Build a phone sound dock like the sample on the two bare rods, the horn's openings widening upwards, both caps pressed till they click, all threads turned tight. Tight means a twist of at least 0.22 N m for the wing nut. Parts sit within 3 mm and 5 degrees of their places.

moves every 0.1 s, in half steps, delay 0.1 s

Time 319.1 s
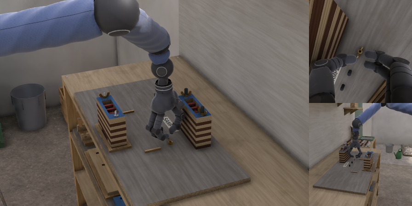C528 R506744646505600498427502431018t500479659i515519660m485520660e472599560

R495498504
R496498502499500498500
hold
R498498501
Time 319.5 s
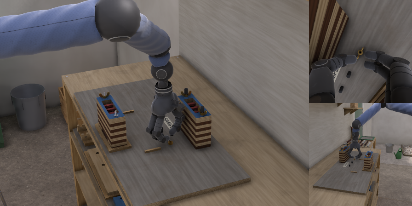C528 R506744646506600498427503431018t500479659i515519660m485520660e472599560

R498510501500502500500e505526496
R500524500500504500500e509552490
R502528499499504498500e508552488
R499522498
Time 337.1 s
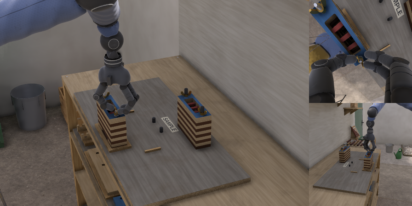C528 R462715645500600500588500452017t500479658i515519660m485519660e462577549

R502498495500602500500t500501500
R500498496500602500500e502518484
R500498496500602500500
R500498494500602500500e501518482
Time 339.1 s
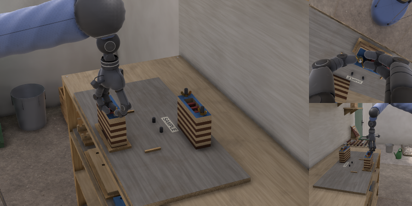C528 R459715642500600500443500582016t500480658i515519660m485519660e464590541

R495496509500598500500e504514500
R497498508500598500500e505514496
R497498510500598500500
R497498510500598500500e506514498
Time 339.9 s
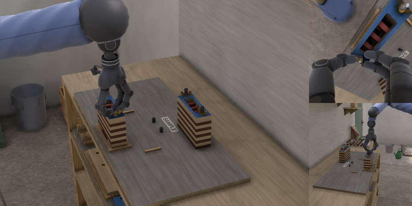C528 R459715644500600499574500568017t500479659i515519660m485519660e466594543

R499492503500520500500
R493486499500444500500e494492491
R492482497499406498500e494486490
R492484497499400498500e493482492
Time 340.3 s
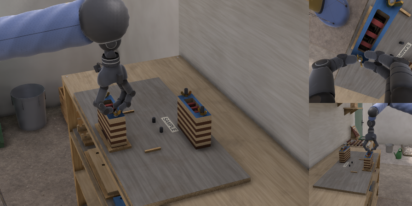C528 R459713644500600500559500581016t500480658i515519660m485519660e465593542

R494486496500402500500t500499500e491486489
R496484495500402500500e491488489
R495486493500402500500e492492486
R497490493499404498500e494492490
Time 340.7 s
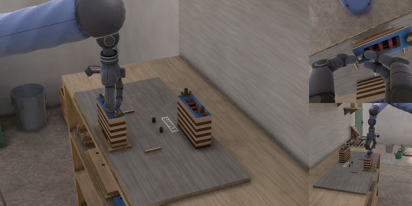C528 R459711643500600500492500600017t500479658i515519660m485519660e464589541

R498496494499404498500e495496487
R500496496500402500500
R500498496498402501500e496498491
R502498495499404498500
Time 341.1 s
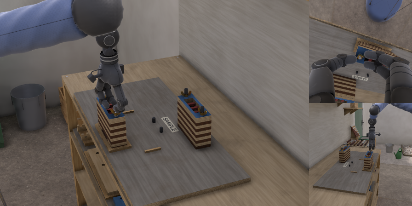C528 R459710641500600500429500570017t500479658i515519660m485519660e463588539

R501498497499404498500e496492495
R504496498499402498500
R504496500499402498500e496492500
R504498500500402500500
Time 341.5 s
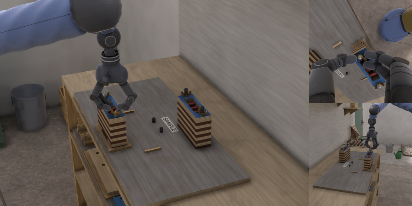C528 R460710641500600501400500507017t500479658i515519660m485519660e462586539

R504498500500402500500e496494500
R503498503499404498500
R504498505499404498500
R502504506499412498500e501496502
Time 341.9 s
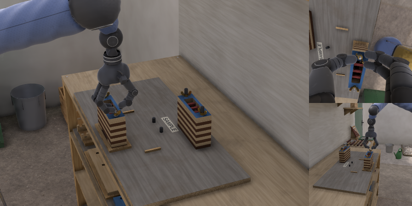C528 R462711641500600500419500441017t500479658i515519660m485519660e461584540

R502516504500446500500
R499524503500480500500
R496518502
hold
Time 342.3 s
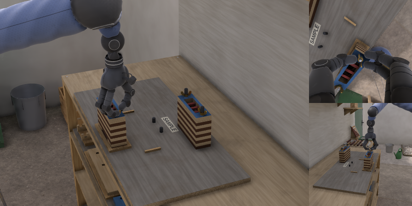C528 R462715641499600500436500423017t500479658i515519660m485519660e463585542

hold
hold
hold
R496498500500540500500
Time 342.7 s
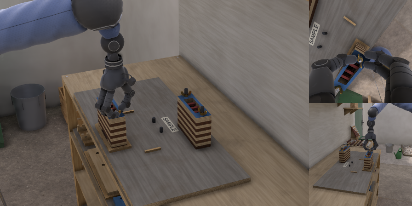C528 R462715641500600500436500423017t500479658i515519660m485519660e462585542

R494500496500580500500e501514487
R491500495500598500500
R490498497500596500500
R489498500500596500500t500501500e501514493
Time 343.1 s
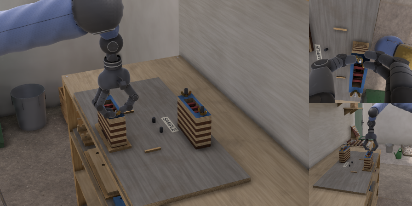C528 R461715641500600501403500476017t500479658i515519660m485519660e463588540

R490498502500596500500e501510497
R490498502500596500500e502512495
R491498504501596502500e502514495
R491498504501594502500e503514497
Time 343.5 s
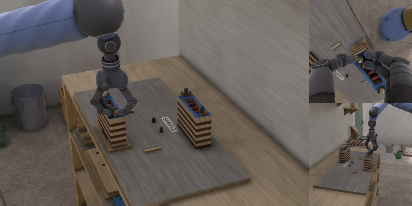C528 R460715641500600500410500544017t500479659i515519660m485519660e463589540

R491498506500594500500t500501500e504514498
R492498507500596500500e504514500
R493498509500596500500e505514502
R495498509500598500500e505514502
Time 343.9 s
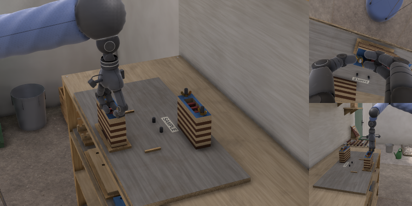C528 R459715642500600500458500591017t500479659i515519660m485519660e464591541

R495498509500600500500e504514500
R497498510500600500500t500502500e504512500
R499498509500600500500e504512500
R501498508500600500500e504514500
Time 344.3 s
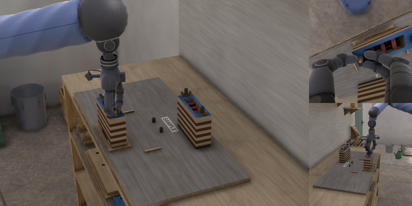C528 R459715643500600499529500596017t500480659i515519660m485519660e465593542

R501498508500600500500e505518496
R503498507502600499500e502516495
R505496507502594499500e500510496
R500492504500534500500
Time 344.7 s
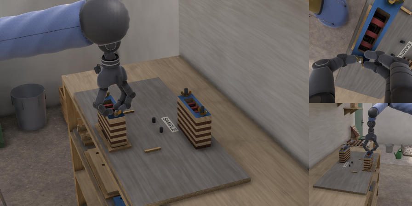C528 R460715644500600500585500553016t500480659i515519660m485519660e466595543

R494488500500456500500t500501499
R490484497500410500500e494490490
R491482495499398498500t500500499e492484490
R493484494499398498500t500499500e492484490
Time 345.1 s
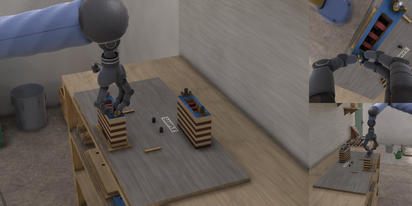C528 R459713644500600500550500586016t500481658i515519660m485519660e465592542

R493486494500400500500e491488489
R496486495498402501500e493490488
R498490494497402499500e495494489
R498494494499402498500e494494490
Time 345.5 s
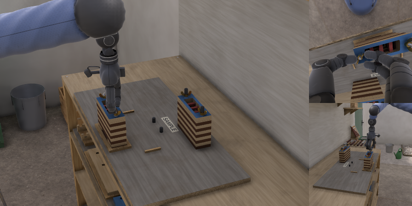C528 R458711643500600500481500598016t500480658i515519660m485519660e464590541

R500496494500402500500
R500498494500404500500e494496490
R502498495500404500500
R503498497499402498500
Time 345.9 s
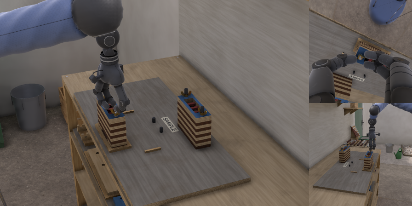C528 R459711641500600501422500562016t500480658i515519660m485519660e462588539

R503498497499402498500e496496495
R504498498499402498500
R504496500499404498500e496490500
R503496503500404500500
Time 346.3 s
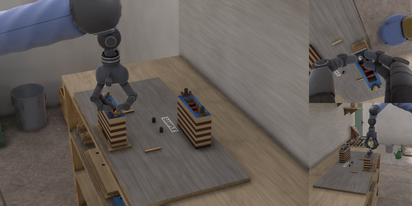C528 R461711640500600501400500496016t500480658i515519660m485519660e462586539

R503496503500402500500
R503500503499402498500e499496503
R506504504499410498500
R502514504499442498500
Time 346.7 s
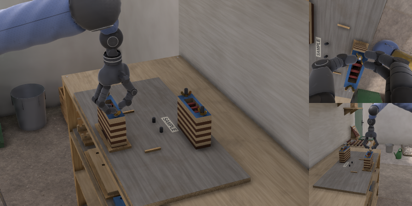C528 R462711641500600500426500433016t500480658i515519660m485519660e462584540

R499526503500478500500
R496520502
hold
hold
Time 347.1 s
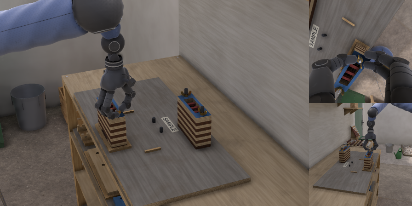C528 R462715641499600500433500426016t500480658i515519660m485519660e463587541

hold
hold
R496498500500538500500e500504494
R493500499500578500500
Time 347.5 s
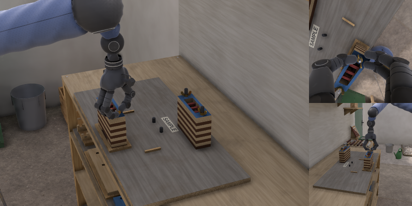C528 R462715641500600500426500433016t500480658i515519660m485519660e463587541

R490500497500598500500e501514491
R488500498500598500500e501514491
R489498500500598500500e501514493
R490498502500598500500e503516492
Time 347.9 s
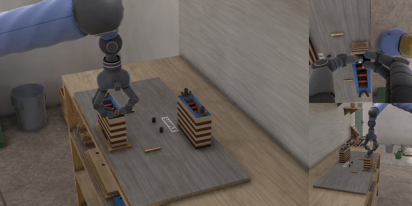C528 R460715641500600500400500497017t500479659i515519660m485519660e463589540

R490498502500598500500e503514497
R491498504500598500500e504514498
R490498506501598502500e503514497
R490498508501596502500t500501500e504514494
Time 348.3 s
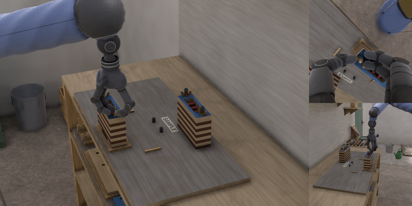C528 R459715641500600500423500563017t500479659i515519660m485519660e464591540

R492498507500596500500e504512500
R495498509500598500500e504514500
R495498509500598500500e504514500
R497498510500598500500e504514500
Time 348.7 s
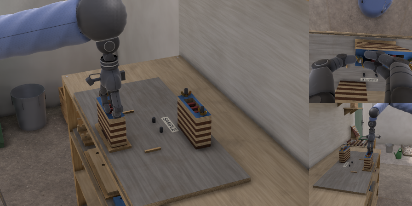C528 R458716642500600500482500598017t500479659i515519660m485519660e465592541

R497496510500598500500e504514500
R499498509500598500500t500502500e504514500
R501498508500598500500e504514500
R503498507500598500500e504514498
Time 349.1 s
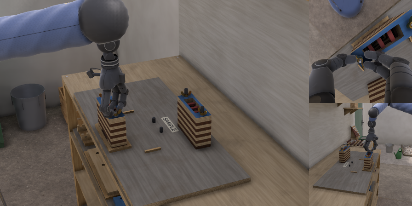C528 R459716644500600500551500586017t500479659i515519660m485519660e466594542

R503498507500600500500e503514497
R502496506500582500500t500501499e502512495
R499492503500512500500
R494486500499440498500e496492491
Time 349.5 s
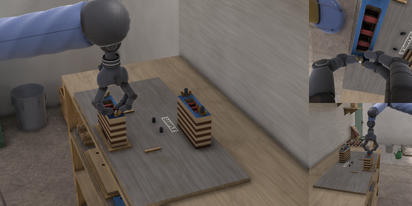C528 R460715645500600499585501553017t500479659i515519660m485519660e466596543

R490482497499404498500e493484488
R490482496500398500500e491482489
R493484494500398500500t500499500e490486487
R495488493500400500500e491488489
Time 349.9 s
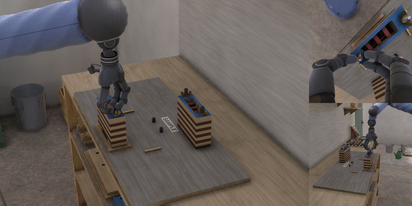C528 R458712644500600500529500596016t500480658i515519660m485519660e465592541

R497488493499402498500
R498490494499402498500
R498494494498402501500e495496489
R500496494498402501500
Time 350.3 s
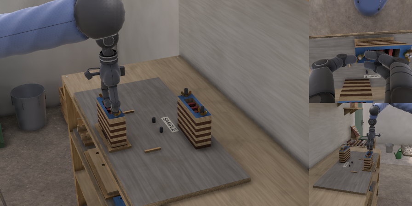C528 R458711642500600500459500591017t500479659i515519660m485519660e463590540

R500498496499404498500e494494491
R500498496499404498500
R503496497500402500500e495494493
R504498498500402500500
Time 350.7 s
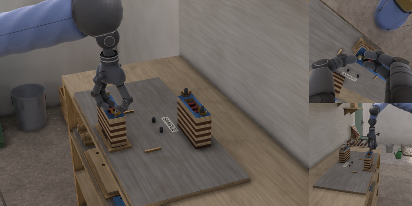C528 R459711641500600500410500543017t500479659i515519660m485519660e462588539

R504498498499402498500e496494495
R504498500499404498500
R505496502500404500500e497494497
R503498503500402500500
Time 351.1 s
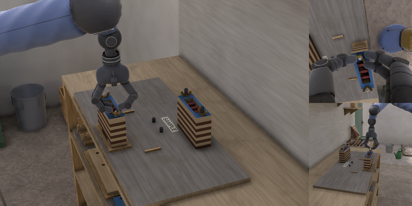C528 R461711640500600500403500474017t500479659i515519660m485519660e462586539

R504500505499402498500e499492503
R503506503499418498500
R502518504500454500500
R499526503
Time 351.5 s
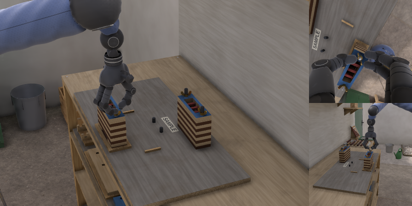C528 R462713641499600500432500427017t500479659i515519660m485519660e462586540

R496516502
R496502502
hold
hold
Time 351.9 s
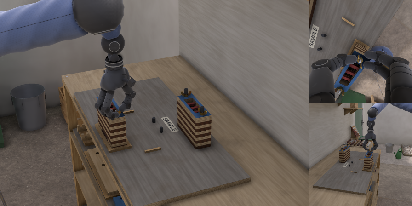C528 R462715641499600500432500427017t500479659i515519660m485519660e463587541

R496498500499538498500e500504494
R493500499500578500500
R490500497500596500500e502514488
R490498497500598500500e501512491
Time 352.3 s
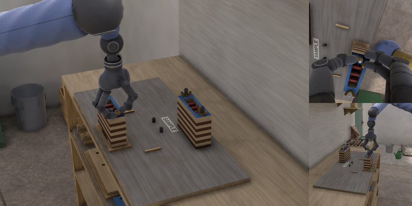C528 R461716641500600500407500463017t500479659i515519660m485519660e463588540

R489498500500598500500t500501500e501512493
R490498502500598500500e503516492
R490498502500598500500e503514492
R491498504500598500500e503514497
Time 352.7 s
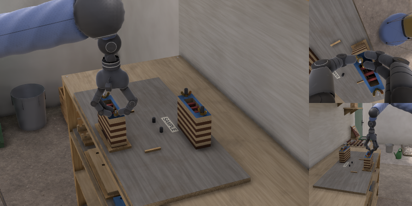C528 R460716641500600500405500533017t500479659i515519660m485519660e464590540

R490498506500598500500t500501500e504512498
R490496508500598500500e506516498
R492498507501598502500e504514498
R495498509501598502500t500502499e504512498
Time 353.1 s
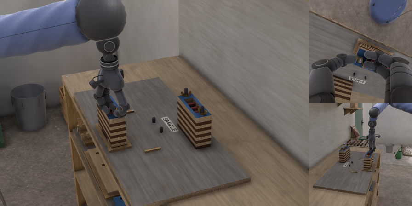C528 R459716642500600500450500586017t500479659i515519660m485519660e464592540

R495498509500596500500e504512500
R497498510500596500500e504514500
R497498510500598500500e504514500
R499496509500598500500e504514498
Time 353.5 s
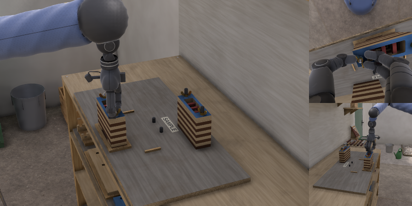C528 R458716643500600500518500598017t500479659i515519660m485519660e465594542

R501498508500598500500e504514498
R503498507500598500500t500502499e504514498
R503496507500600500500e503514497
R502496506500582500500e501512497
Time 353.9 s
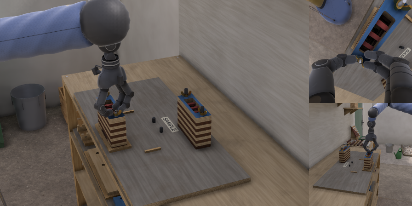C528 R459716644500600500578500562017t500479659i515519660m485519660e466596542

R499492503500512500500
R494486500499440498500
R490482497499404498500e493482494
R491482495500398500500e491482489
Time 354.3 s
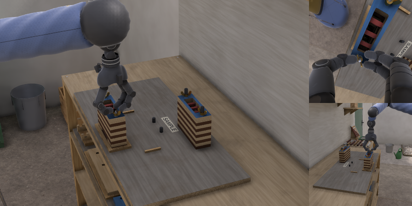C528 R459714644500600500562500579015t500481658i515519660m485519660e466594542

R493482494500398500500t500499500e490486487
R495488493500400500500e491488489
R495488493499402498500
R498490494499402498500
